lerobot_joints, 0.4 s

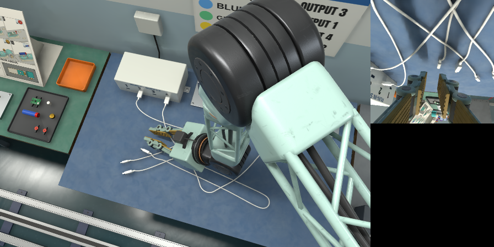R joints 46 72 112 -29 -57 -3, 736 -526 58, 77 -20 -60, 25 97 0, 24. Torso joints 352. Base. Camera 480 -255 1060, 15 -31 -94, -97 -21 -9
{"j1.pos": 45.8, "j2.pos": 72.4, "j3.pos": 112.4, "j4.pos": -29.4, "j5.pos": -57.2, "j6.pos": -3.1, "grip.pos": 13, "t1.pos": 352.5, "forward.pos": 0.0, "left.pos": 0.0, "turn_left.pos": 0.0}

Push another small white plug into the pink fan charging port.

{"j1.pos": 46.3, "j2.pos": 74.3, "j3.pos": 109.9, "j4.pos": -30.3, "j5.pos": -56.7, "j6.pos": -2.7, "grip.pos": 13, "t1.pos": 352.5, "forward.pos": 0.0, "left.pos": 0.0, "turn_left.pos": 0.0}
